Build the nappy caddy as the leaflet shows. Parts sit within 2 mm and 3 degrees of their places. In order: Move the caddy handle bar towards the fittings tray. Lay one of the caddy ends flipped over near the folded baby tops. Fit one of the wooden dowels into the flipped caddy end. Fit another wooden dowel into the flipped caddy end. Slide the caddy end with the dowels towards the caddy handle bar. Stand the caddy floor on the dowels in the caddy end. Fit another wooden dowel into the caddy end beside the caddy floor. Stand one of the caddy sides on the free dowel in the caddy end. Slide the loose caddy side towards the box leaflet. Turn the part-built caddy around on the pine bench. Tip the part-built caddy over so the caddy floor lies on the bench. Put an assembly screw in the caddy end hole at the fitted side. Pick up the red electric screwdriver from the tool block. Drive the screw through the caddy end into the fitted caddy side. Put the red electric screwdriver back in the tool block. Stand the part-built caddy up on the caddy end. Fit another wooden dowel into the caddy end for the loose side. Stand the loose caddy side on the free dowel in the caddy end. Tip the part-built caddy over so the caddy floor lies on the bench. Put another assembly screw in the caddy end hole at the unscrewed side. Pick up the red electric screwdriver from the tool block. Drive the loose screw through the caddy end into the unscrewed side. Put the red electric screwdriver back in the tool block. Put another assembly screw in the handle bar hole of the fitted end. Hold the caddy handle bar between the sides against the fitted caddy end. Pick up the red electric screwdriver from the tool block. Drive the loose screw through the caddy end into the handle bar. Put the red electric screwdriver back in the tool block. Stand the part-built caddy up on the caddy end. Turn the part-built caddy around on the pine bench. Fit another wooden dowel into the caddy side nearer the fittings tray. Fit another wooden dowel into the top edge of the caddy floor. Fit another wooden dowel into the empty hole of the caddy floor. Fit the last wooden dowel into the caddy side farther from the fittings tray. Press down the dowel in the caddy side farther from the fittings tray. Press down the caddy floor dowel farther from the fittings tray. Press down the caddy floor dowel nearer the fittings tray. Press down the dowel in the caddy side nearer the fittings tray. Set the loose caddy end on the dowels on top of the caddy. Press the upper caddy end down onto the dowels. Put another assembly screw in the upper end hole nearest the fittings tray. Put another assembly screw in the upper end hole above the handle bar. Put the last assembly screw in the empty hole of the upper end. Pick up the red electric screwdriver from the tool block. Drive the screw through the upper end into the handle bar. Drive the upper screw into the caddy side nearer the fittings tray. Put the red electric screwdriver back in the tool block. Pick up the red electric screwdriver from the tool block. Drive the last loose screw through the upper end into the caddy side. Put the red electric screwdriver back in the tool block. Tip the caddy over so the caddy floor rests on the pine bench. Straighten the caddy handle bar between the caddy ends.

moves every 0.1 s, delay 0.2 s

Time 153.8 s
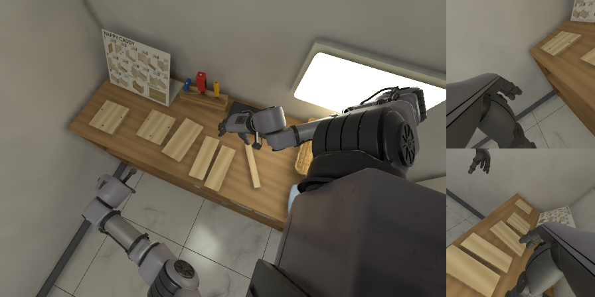C569 R508679326500600500409500540096t515488623i526605624m505606625r484606622l460602603e609608313 L392699284500600500591500460096t515512623i526395624m505394625r484394622l460398603e467634213 E433569

hold
R500503500e500503500 L500503500
R500509500e500510500 L500509500e500510500
R500518500e500519498 L500518500e500517500
R500525500e500528493 L500525500e499521500
R500527500e500532490 L500527500e498521500
R500525499e500528493 L500525500e499521500
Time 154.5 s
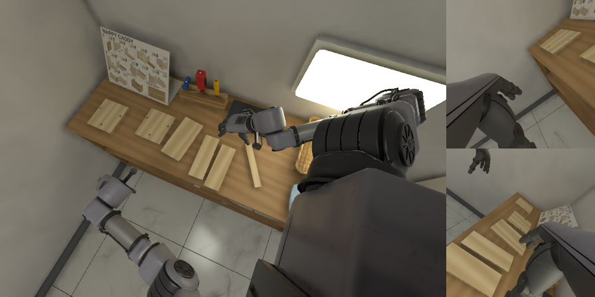C569 R508680327500600500409500540096t515488623i526605624m505606625r484606622l460602603e609609311 L392700284500600500591500460096t515512623i526395624m505394625r484394622l460398603e466633213 E433569

R500520500e500520503 L500520500e501523500
R500513500e499508514 L500513500e503522500
Re499500512
hold
hold
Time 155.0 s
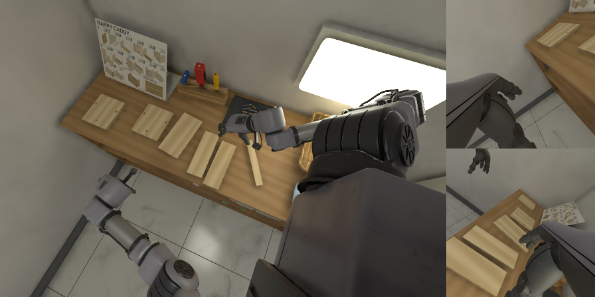C569 R508679326500600500409500540096t515488623i526605624m505606625r484606622l460602603e609607313 L392699284500600500591500460096t515512623i526395624m505394625r484394622l460398603e467634213 E433569

hold
hold
R509513497500495500500t500503501i500497501m500497500r500497500l500498501
R518527494500489500500t500506501i499494501m500493500r501494500l501495502
R525536492500486500500t500509501i499491501m500490500r501491500l502493503
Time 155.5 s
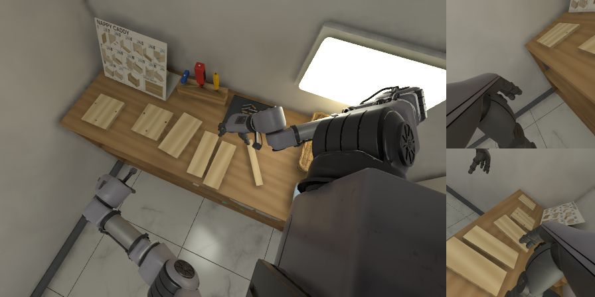C569 R509680326500600500408500538096t515488623i526605625m505606625r484606622l460602603e610608312 L392699284500600500591500460096t515512623i526395624m505394625r484394622l460398603e467634213 E433569

R525535492500485500500t500511501i499490500m500489500r501490500l501494503
R524533492500486500500t500511500i499490500m500489500r501489500l501495503
R521530492500487500500t500511500i499490500m500489500r501489500l501494503
R518526493500489500500t500504500i500501500m500498500r501494500l502493502
R517524494500489500500t500513500i499493500m500496500r501494500l502492502
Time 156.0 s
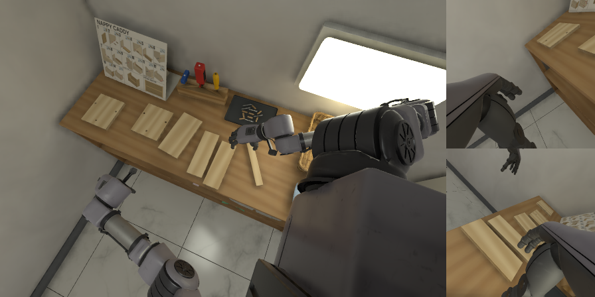C569 R521698322500600500401500514070t515504625i524589626m505590625r485590622l462592608e614609303 L392699284500600500591500460096t515512623i526395624m505394625r484394622l460398603e467634213 E433569

R517523495500490500500t500501500i500499500m500499500r500499500l500498500
R516523495500490500500t500503500i500497500m500495500r500497500l500501499
R515522494500490500500i500497500m500496500r500498500l500501499
R515521495500490499500t501515499i499493500l500500499
R514519496500492499500t500499500i500500499m500499500l499505499
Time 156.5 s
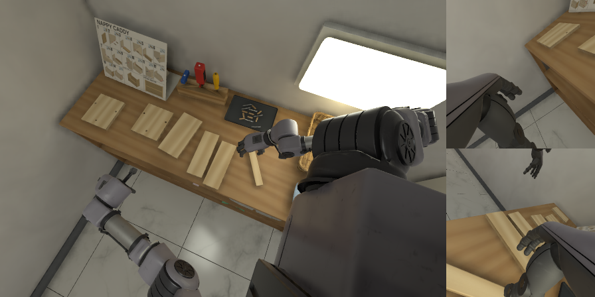C569 R529710318499600500400499496060t515510625i524586626m505585625r486585622l464583611e614611300 L392699284500600500591500460096t515512623i526395624m505394625r484394622l460398603e467634213 E433569

R512517496500493500500t500498500i500500499l499503498
R509513496500494500500l499503498
R507509497499495500500i500499500l500500499
Rl500502499
Rl499503498
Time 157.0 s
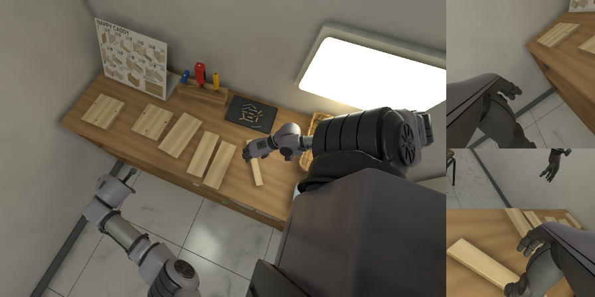C569 R535717316500600500401500484058t515511625i524583625m505584625r486584622l465581611e613613300 L392699284500600500591500460096t515512623i526395624m505394625r484394622l460398603e467634213 E433569

R500500500l499503498
Rl499504498
R500502500l499504498
R501510499501501500500l499504498
R501518498501502499500l499503498
R501524497l499503498
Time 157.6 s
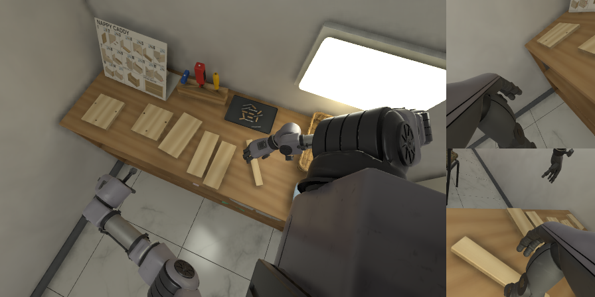C569 R535718316500600500401500484058t515510625i524583625m505584625r486584622l465581611e612614299 L392699284500600500591500460096t515512623i526395624m505394625r484394622l460398603e467634213 E433569

R500524499l499503498
R500521500l499504498
R500516500l499504498
Rl499504498
R500503500l499503498
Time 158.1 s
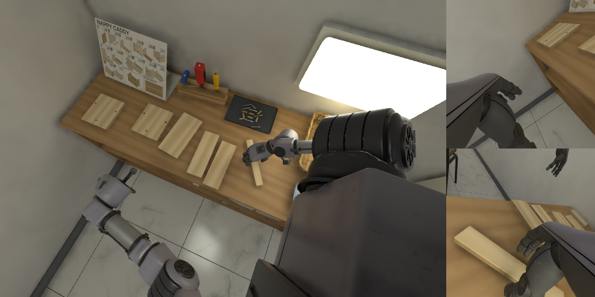C569 R536729316500600500401501485058t515510625i524583625m505584625r486584622l465580611e607623293 L392699284500600500591500460096t515512623i526395624m505394625r484394622l460398603e467634213 E433569

Rl499503498
R500500500l499503498
Rt500501500i500498500m500498500r500498500l499507498
Rt500505500i499495500m500495500r500495500l499504498
Rl499503498
Ri500495500m500495500r500495500l500502498
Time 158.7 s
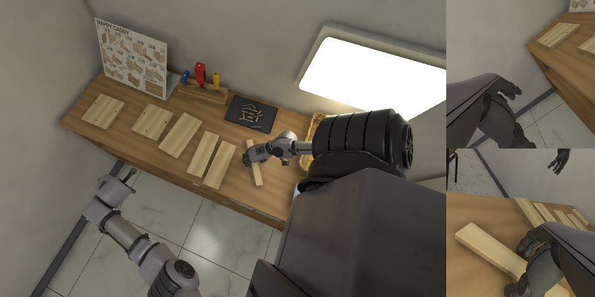C569 R536731315501600500401501485057t515511625i524582625m505583625r486583622l465581611e607623292 L392699284500600500591500460096t515512623i526395624m505394625r484394622l460398603e467634213 E433569

Rt500504500i500495500m500495500r500495500
Rt500504500i500495500m500495500r500495500
Rt500504500i500496500m500495500r500495500l500499499
Rt500504500i500496500m500495500r500495500l501495500
Rt500505500i500496500m500495500r500495500l501494500
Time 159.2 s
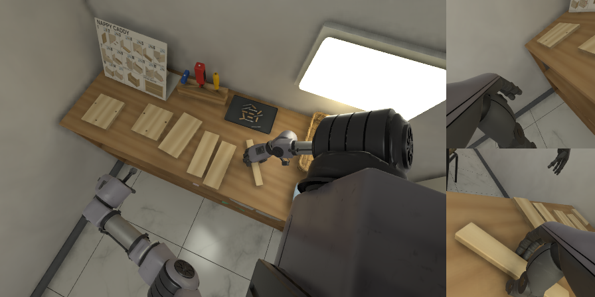C569 R536731315501600500401501485042t515517625i523574625m505575625r487575622l464583609e607623292 L392699284500600500591500460096t515512623i526395624m505394625r484394622l460398603e467634213 E433569

Rt500505500i500496500m500495500r500495500l501494500
Rt500505500i500496500m500495500r500495500l501495500
Rt500500499i500496501m500499500r500495500l501494500
Rt500503499i500501500m500499499r500499500l501494500
Rt500511498i500497499m500498499r500498499l502492500
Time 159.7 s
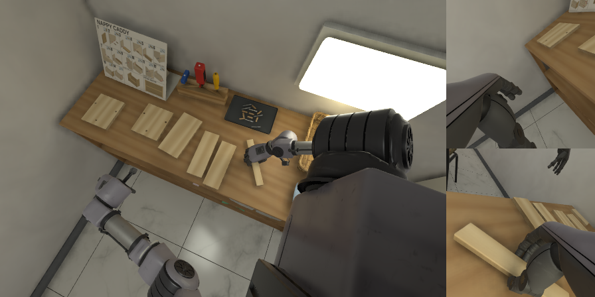C569 R536731315501600500401501485032t515521625i522569625m505569626r487568622l466575609e607623292 L392699284500600500591500460096t515512623i526395624m505394625r484394622l460398603e467634213 E433569

Rt501520495i500494497m500495498r500498499l502493500
Rt501524494i499490497m500494498r500497499
Rt501522494m500493498
Ri499489498l500499500
hold
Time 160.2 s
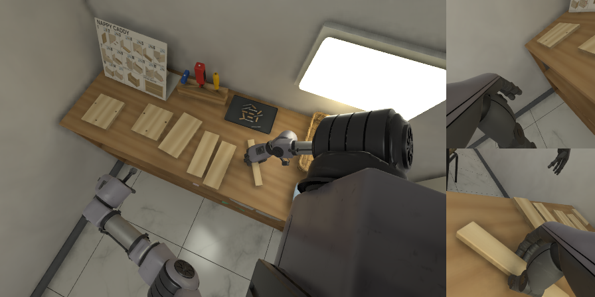C569 R536731315501600500401501485030t515524624i522569625m505569625r487568622l468565609e607623292 L392699284500600500591500460096t515512623i526395624m505394625r484394622l460398603e467634213 E433569

hold
R502491502500498500500i499489497
R505483504499495501500
R510486509499489501500
R514494512500484500500
R516499514500481500500
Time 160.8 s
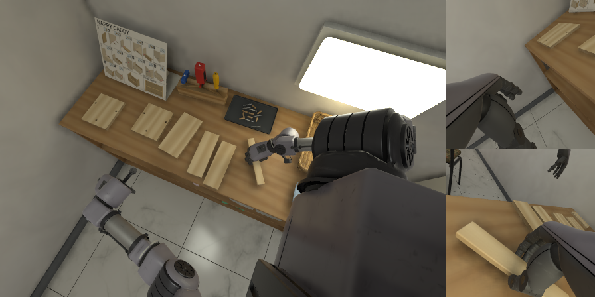C569 R538726317500600500402500478030t515524624i522569625m505568625r487568622l468565609e609618299 L392699284500600500591500460096t515512623i526395624m505394625r484394622l460398603e467634213 E433569

R517500514500480500500
R516499515500481500500
R516499514500481500500
R516500514500481500500
R516500515500481500500
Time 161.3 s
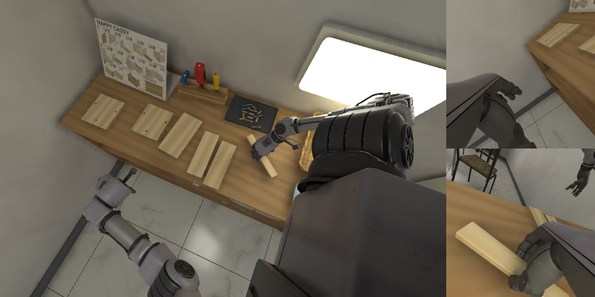C569 R546726324500600500415500447030t515524624i522569625m505568625r487568622l468565609e606612314 L392699284500600500591500460096t515512623i526395624m505394625r484394622l460398603e467634213 E433569

R516499514499481500500
R516499514499481499500
R514501513500483499500
R512504511500486500500
R509510507500491500500
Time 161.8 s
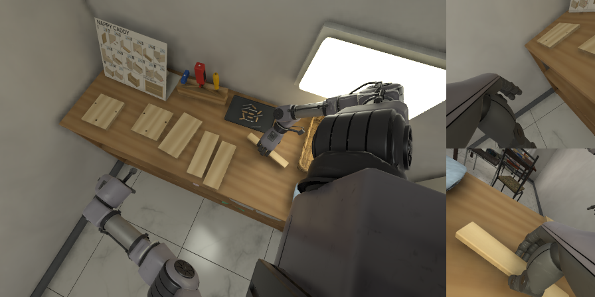C569 R554726331500600500437500422030t515524624i522569625m505568625r487568622l468565609e601612320 L392699284500600500591500460096t515512623i526395624m505394625r484394622l460398603e467634213 E433569

R504514503500495500500
R501511500
hold
hold
hold
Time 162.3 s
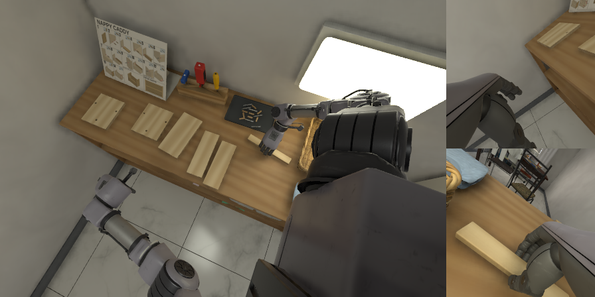C569 R557730333499600500444499417030t515524624i522569625m505568625r487568622l468565609e598618318 L392699284500600500591500460096t515512623i526395624m505394625r484394622l460398603e467634213 E433569

Rt502516496i499492498m500495498
R500500500t500505499i500497499m500498499r500499500
Rt500499500i500501500m500501500r500501500
Rl500501500
Ri500501500m500501500r500501500l500502500
Rt500500499i500501500m500501500r500501500
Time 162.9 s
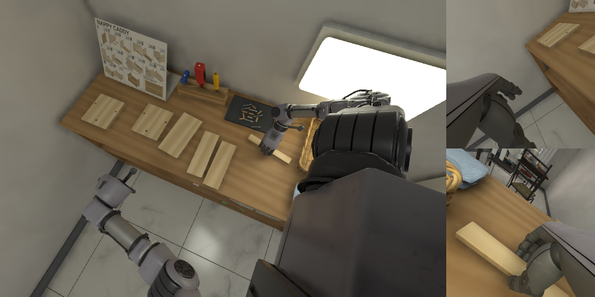C569 R557730333499600500444500417032t515522624i523570625m505569625r487569622l468565609e598618318 L392699284500600500591500460096t515512623i526395624m505394625r484394622l460398603e467634213 E433569

Rt500498500i500503500m500503500r500503500l499504500
Rt500493500i501506500m500507500r499508500l498508500
Rt500491500i501509500m500510500r499511500l497514500
Rt500493500l498511500
Rt500497500m500504500
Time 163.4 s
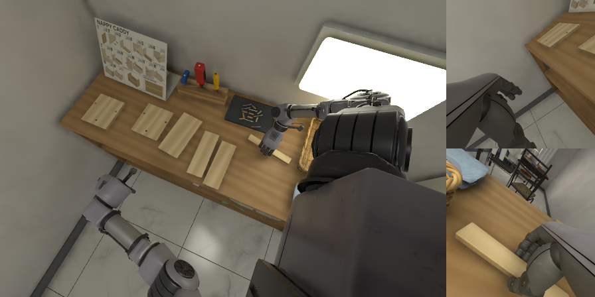C569 R557730333499600500444499417041t515518624i523574625m505574625r487574622l467571609e598618318 L392699284500600500591500460096t515512623i526395624m505394625r484394622l460398603e467634213 E433569

hold
Rl500501500
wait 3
R500489500
R500479501
R500472502500500499500
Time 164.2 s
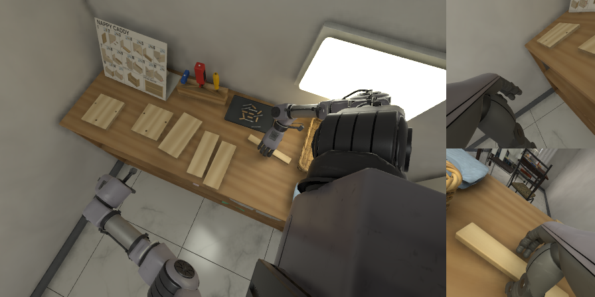C569 R557729333499600500444499417052t515513624i523580625m505580625r486581622l465581609e599616319 L392699284500600500591500460096t515512623i526395624m505394625r484394622l460398603e467634213 E433569

R499472500
R499476499
R500482499
R500490499
hold
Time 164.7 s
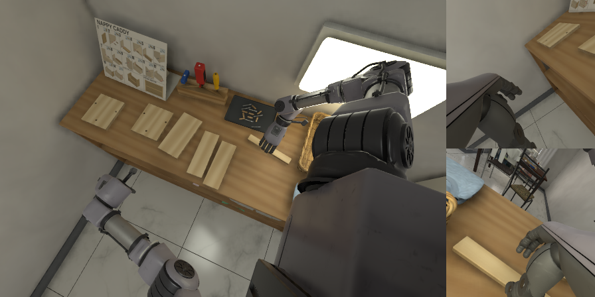C569 R557716333500600500444500417052t515513624i523580625m505580625r486581622l465581609e601599330 L392699284500600500591500460096t515512623i526395624m505394625r484394622l460398603e467634213 E433569

hold
hold
hold
hold
R494498498 L489505489500497506500
R488497495498501499500 L477511477499495513500
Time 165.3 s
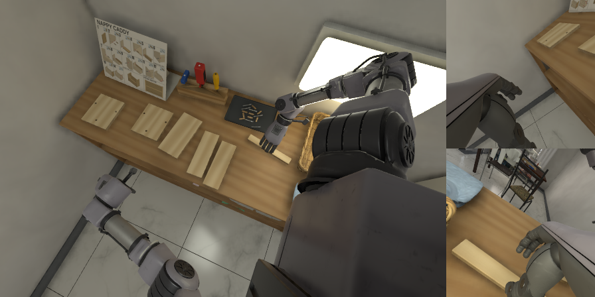C569 R557716333500600500444500417052t515513624i523580625m505580625r486581622l465581609e600598330 L392699284500600500591500460096t515512623i526395624m505394625r484394622l460398603e467634213 E433569

R480495490497501498500 L466514464499494520500
R476494487496501498500 L461513459501494524500
R473492486497501498500 L463507462502497525500
R472491487497502498500 L468502469503501522500
R471491488498502498500 L476498477503503518500
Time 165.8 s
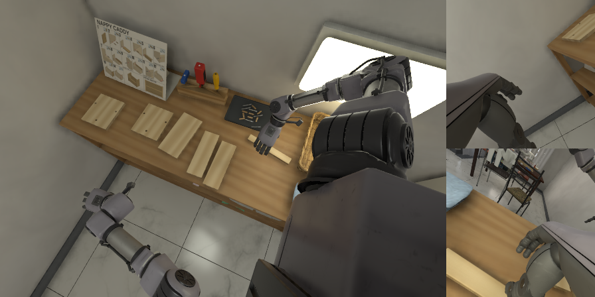C569 R547713328503600495443498418052t515513624i523580625m505580625r486581622l465581609e600601329 L374704268467595500589531468096t515512623i526395624m505394625r484394622l460398603e467638205 E433569

R470491489498503498500 L482497482502504514500
R470490489499503499500 L487496487502505511500
R471489490500503499500 L489496489502505509500
R470489490500504499500 L490495491502505509500
R470489490500505499500 L491495492502506508500
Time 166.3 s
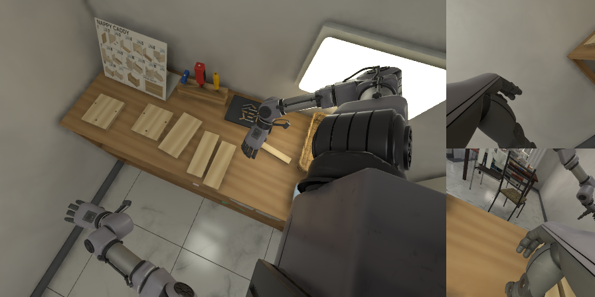C569 R532708322506600492439498421052t515513624i523580625m505580625r486581622l465581609e598607327 L364703260446584508577553464096t515512623i526395624m505394625r484394622l460398603e466641198 E433569

R468488491501506500500 L492495492502507507500
R467488492502506500500 L493496492502507506500
R467487493502507501500 L494495493502508506500
R468486494502507501500 L494495494501508505500
R467485494502508502500 L495496494501509504500
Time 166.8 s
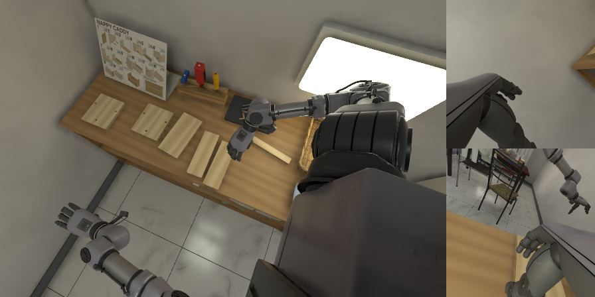C569 R516702318506600494431500427052t515513624i523580625m505580625r486581622l465581609e596616322 L359700256438576518565563457096t515512623i526395624m505394625r484394622l460398603e465642194 E433569

R466485494502509502500 L496496494501509504500
R467485495502510503500 L497496494501509503500
R469484497502510503500 L498496495500509502500
R469482497502511504500 L498496494500509501500
R469482497502511504500 L498497494500509500500
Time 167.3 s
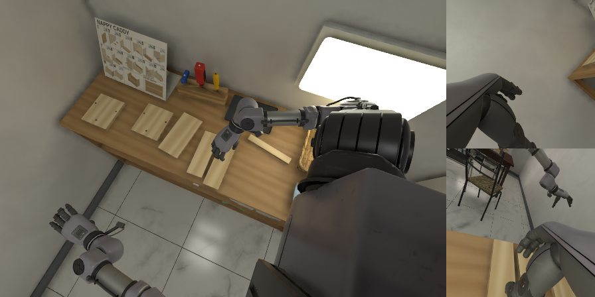C569 R499694316502600496420499439052t515513624i523580625m505580625r486581622l465581609e591626315 L357698254436572529553568449096t515512623i526395624m505394625r484394622l460398603e462642189 E433569

R469482497501511504500 L499498493499509499500
R469481498501512505500 L499499493499509499500
R470479499500512505500 L499499493498509499500
R471479499500513505500 L500500491498509498500
R472478499500513506500 L499498491498509497500
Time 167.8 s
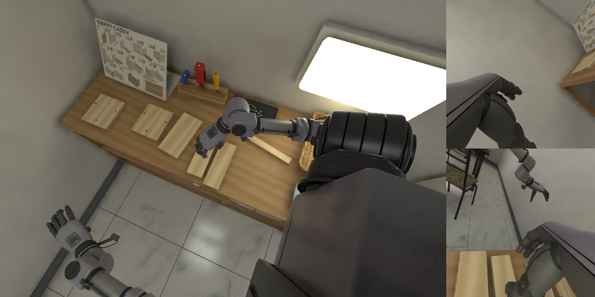C569 R482684316494600499410494457052t515513624i523580625m505580625r486581622l465581609e584636306 L357697251443573538544566440096t515512623i526395624m505394625r484394622l460398603e460641186 E433569

R472477499499513507500 L499499489497508496500
R473477499498513507500 L500500487496509495500
R474476500498514507500 L500500483495509493500
R475475500498515507500 L498499477493509491500
R475474500497515507500 L497498471491509488500
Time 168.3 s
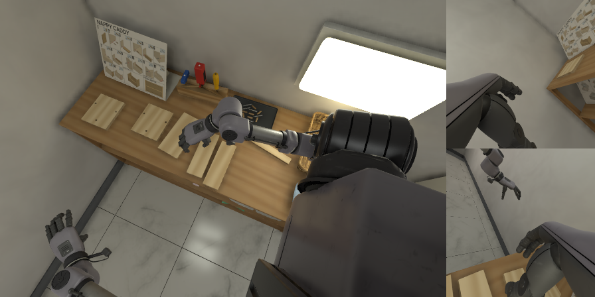C569 R468672316482598499404483480052t515513624i523580625m505580625r486581622l465581609e574644296 L357697245455579541539559429096t515512623i526395624m505394625r484394622l460398603e457640182 E433569

R476474500496515507500 L494495462487507485500
R478474500496515507500 L492492453484505483500
R480474500496514508500 L490487446483501482500
R481476500495513507500 L489483443482497481500
R484477500495513507500 L488478442482492482500
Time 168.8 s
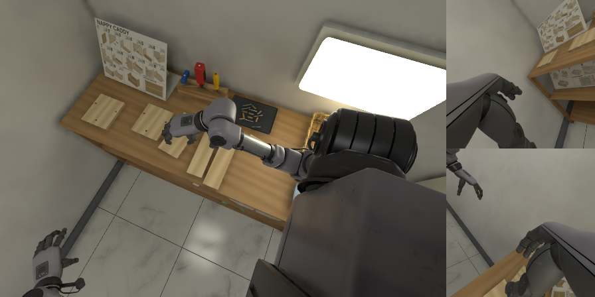C569 R456658316470595499405470507052t515513624i523580625m505580625r486581622l465581609e561651284 L355694224481595524542530415096t515512623i526395624m505394625r484394622l460398603e449636175 E433569

R486479500496512506500 L487475445483489484500
R490483500496510505500 L490474450484487487500
R491486500496508504500 L491474457486487490500
R493489500497506503500 L493478468490489493500
R495492500498504503500 L495484477493492495500
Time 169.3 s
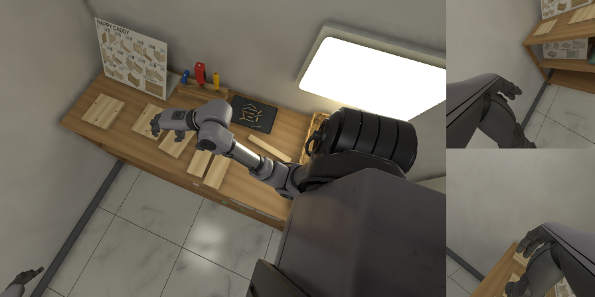C569 R449648316460592498412462528052t515513624i523580625m505580625r486581622l465581609e549653273 L350682195506600494561492421096t515512623i526395624m505394625r484394622l460398603e440629170 E433569

R498495500 L498492488
L499497497498499499500
R500500500 L500500501
hold
hold
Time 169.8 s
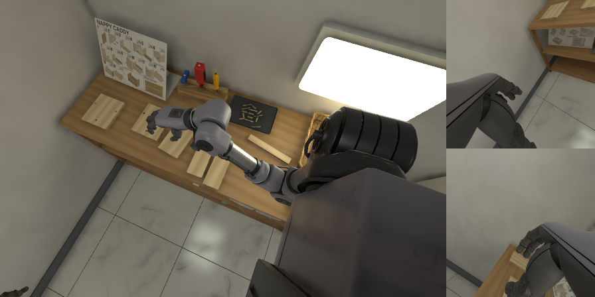C569 R447646316457590498414460532052t515513624i523580625m505580625r486581622l465581609e547653271 L349678189511599488566484427096t515512623i526395624m505394625r484394622l460398603e438626169 E433569

hold
L500500500 B500500498
B501501492
B502502484
B504503474
B505503466
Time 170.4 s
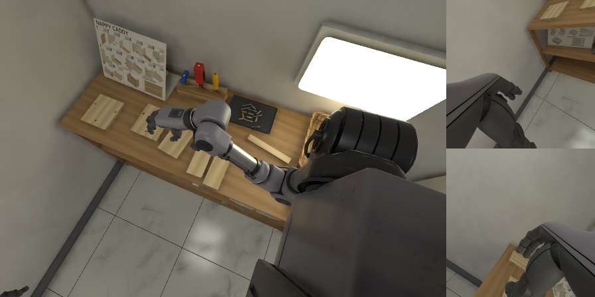C569 R447646316457590498414460531052t515513624i523580625m505580625r486581622l465581609e547653271 L349678189511599488566484427096t515512623i526395624m505394625r484394622l460398603e437626170 E433569

B506504457
B507505449
B509506441
B510507436
B511507430
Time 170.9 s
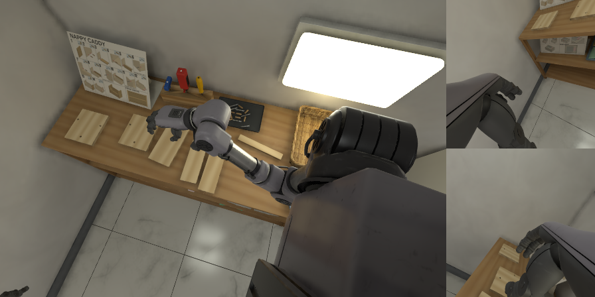C569 R447646316457590498414460531052t515513624i523580625m505580625r486581622l465581609e547653271 L349678189511599488566484427096t515512623i526395624m505394625r484394622l460398603e436626171 E433569

B511507425
B512508420
B512508416
B513508414
B513508413
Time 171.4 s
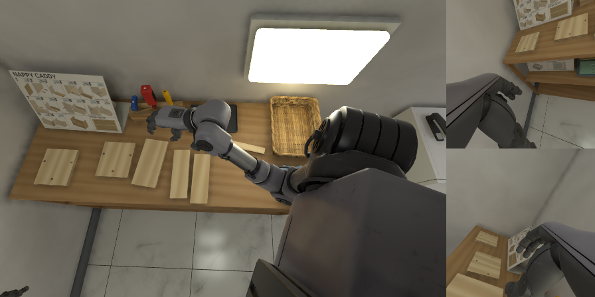C569 R447646316457590498414460531052t515513624i523580625m505580625r486581622l465581609e548653271 L349678189511599488566484427096t515512623i526395624m505394625r484394622l460398603e436626172 E433569

B513508414
B513508412
B513508414
B512508416
B511508419
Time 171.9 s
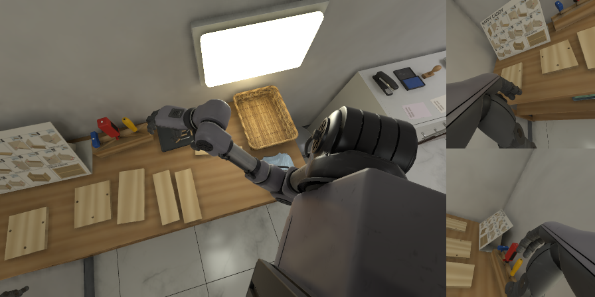C569 R447646316457590498414460531052t515513624i523580625m505580625r486581622l465581609e548653271 L349678189511599488566484427096t515512623i526395624m505394625r484394622l460398603e436626172 E433569

B511508425
B510507430
B510506436
B509506442
B507505450
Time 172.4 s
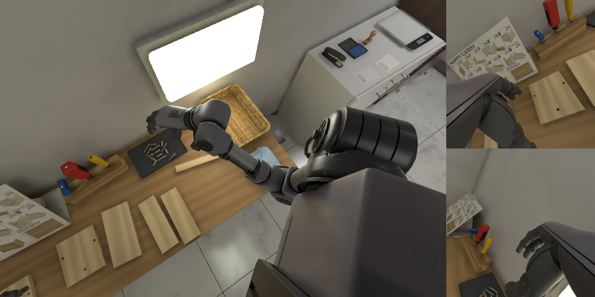C569 R447646316457590498414460531052t515513624i523580625m505580625r486581622l465581609e548653271 L349678189511599488566484427096t515512623i526395624m505394625r484394622l460398603e436626171 E433569

B506504456
B505503466
B504503475
B502502484
B501501493
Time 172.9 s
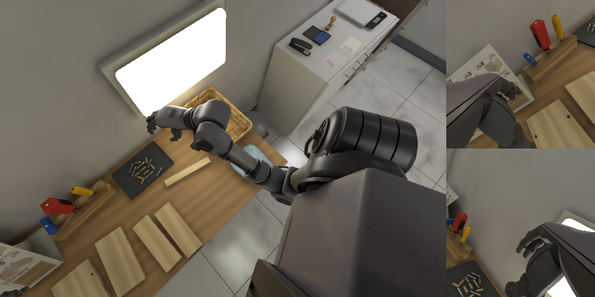C569 R447646316457590498414460531052t515513624i523580625m505580625r486581622l465581609e547653271 L349678189511599488566484427096t515512623i526395624m505394625r484394622l460398603e437626170 E433569

hold
hold
hold
hold
hold
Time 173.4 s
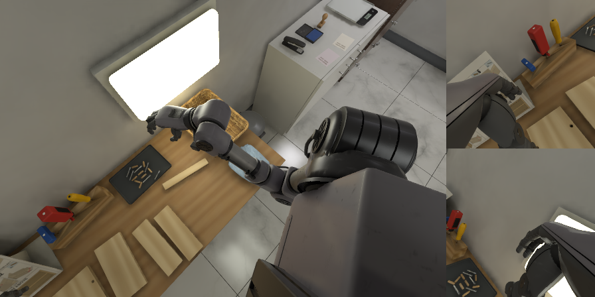C569 R447646316457590498414460531052t515513624i523580625m505580625r486581622l465581609e547653271 L349678189511599488566484427096t515512623i526395624m505394625r484394622l460398603e438626169 E433569

R500503500 L500503500
R500508500e500508500 L500508500e500508500
R500516500e499517500 L500515500e500517500
R500522500e499523500 L500522500e500523500
R500526500e502523499 L500526500e500523500
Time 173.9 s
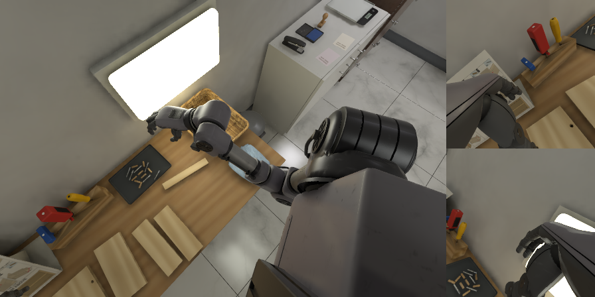C569 R447646316457590498414460531052t515513624i523580625m505580625r486581622l465581609e547653271 L349678189511599488566484427096t515512623i526395624m505394625r484394622l460398603e438627169 E433569

R500527500e503522499 L500527500e500522501
R500524500e502521500 L500525500e500522500
R500522500e500522500 L500522500e500522500
R500521500e500522500 L500521500e500522500
R500522500e500522500 L500522500e500522500
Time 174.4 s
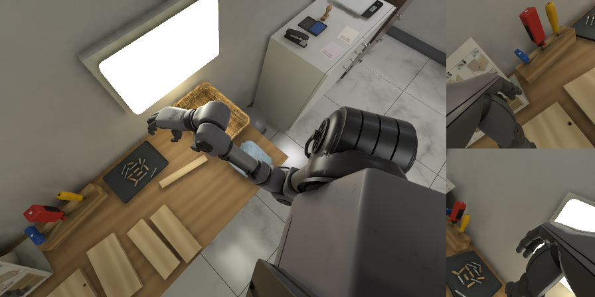C569 R447648316457590498414460531052t515513624i523580625m505580625r486581622l465581609e547653271 L349679189511599488566484427096t515512623i526395624m505394625r484394622l460398603e438626169 E433569

R500522500e500522500 L500522500e500522500
R500521500e500522500 L500521500e500522500
R500522500e500522500 L500521500e500522500
R500522500e500522500 L500522500e500522500
R500523500e500522500 L500523500e500522500
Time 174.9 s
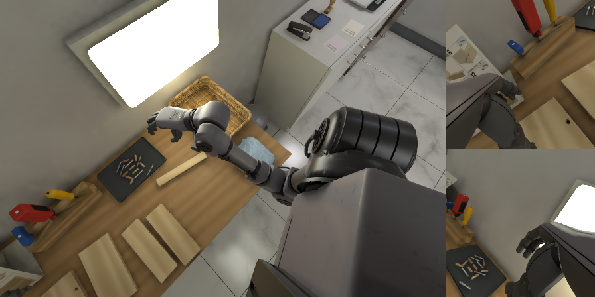C569 R447648316457590498414460531052t515513624i523580625m505580625r486581622l465581609e548653271 L349679189511599488566484427096t515512623i526395624m505394625r484394622l460398603e438626169 E433569

R500520500e500522500 L500521500e500522500
R500519500e499522500 L500520500e500522500
R500516500e497522501 L500517500e500522499
R500511500e497517501 L500510500e500517499
R500505500
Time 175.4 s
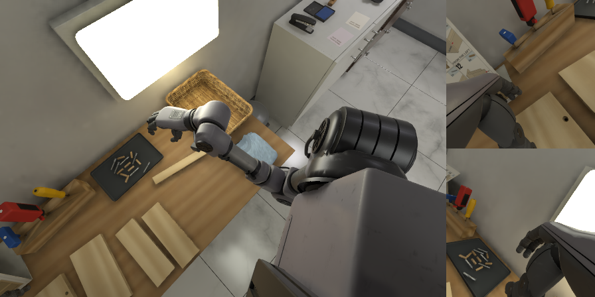C569 R447647316457590498414460531052t515513624i523580625m505580625r486581622l465581609e547653271 L349679189511599488566484427096t515512623i526395624m505394625r484394622l460398603e438626169 E433569

hold
hold
hold
hold
E503500
E520499
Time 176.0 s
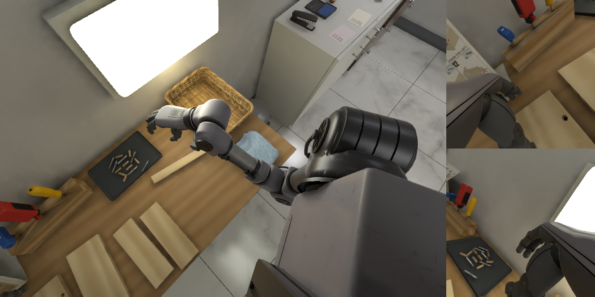C569 R447646316457590498414460531052t515513624i523580625m505580625r486581622l465581609e547653271 L349677189511599488566484427096t515512623i526395624m505394625r484394622l460398603e438626169 E433569

E549498
E584496
E616495
E640493
E652493
